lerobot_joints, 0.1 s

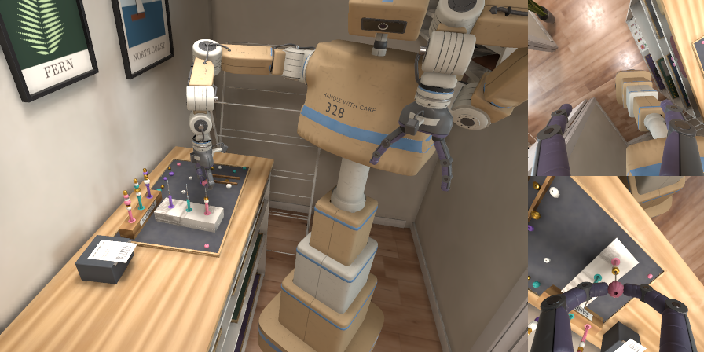R joints 99 46 -116 97 -69 3 69, 391 -352 171, 0 0 -100, 32 95 0, 16, tips 0 -17 130, 0 16 130. L joints 144 29 -112 108 -84 46 -108, 333 237 456, 0 0 -100, 0 -100 0, 126, tips 0 75 146, 0 -74 147. Torso joints 672. Base. Camera 978 363 806, -66 -52 -54, -64 77 4
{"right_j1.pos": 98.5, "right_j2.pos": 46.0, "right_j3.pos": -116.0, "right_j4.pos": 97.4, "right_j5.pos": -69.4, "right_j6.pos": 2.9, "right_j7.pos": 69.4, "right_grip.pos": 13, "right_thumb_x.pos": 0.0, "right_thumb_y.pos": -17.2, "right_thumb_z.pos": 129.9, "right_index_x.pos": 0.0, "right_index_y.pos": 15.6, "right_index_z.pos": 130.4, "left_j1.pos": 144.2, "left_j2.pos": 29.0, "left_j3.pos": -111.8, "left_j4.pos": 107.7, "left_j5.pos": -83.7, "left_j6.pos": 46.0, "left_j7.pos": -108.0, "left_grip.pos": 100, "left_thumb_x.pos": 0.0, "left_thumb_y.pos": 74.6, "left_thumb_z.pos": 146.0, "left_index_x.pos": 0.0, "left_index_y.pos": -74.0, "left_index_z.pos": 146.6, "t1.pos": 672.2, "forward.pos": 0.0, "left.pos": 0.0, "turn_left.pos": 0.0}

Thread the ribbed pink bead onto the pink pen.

{"right_j1.pos": 97.5, "right_j2.pos": 45.9, "right_j3.pos": -116.2, "right_j4.pos": 96.9, "right_j5.pos": -68.6, "right_j6.pos": 2.3, "right_j7.pos": 69.0, "right_grip.pos": 1, "right_thumb_x.pos": 0.0, "right_thumb_y.pos": -15.4, "right_thumb_z.pos": 129.0, "right_index_x.pos": 0.0, "right_index_y.pos": 11.8, "right_index_z.pos": 128.9, "left_j1.pos": 144.2, "left_j2.pos": 29.0, "left_j3.pos": -111.8, "left_j4.pos": 107.7, "left_j5.pos": -83.7, "left_j6.pos": 46.0, "left_j7.pos": -108.0, "left_grip.pos": 100, "left_thumb_x.pos": 0.0, "left_thumb_y.pos": 74.5, "left_thumb_z.pos": 146.0, "left_index_x.pos": 0.0, "left_index_y.pos": -74.0, "left_index_z.pos": 146.6, "t1.pos": 672.2, "forward.pos": -0.1, "left.pos": -0.1, "turn_left.pos": 0.0}
